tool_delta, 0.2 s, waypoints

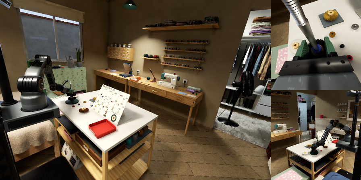R -709 504 1348, 67 41 62, 68 0 -73, 48. Base. Camera 1428, 3 31 95, 100 -8 0

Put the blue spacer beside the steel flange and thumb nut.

R500500500500500500467 B500500500
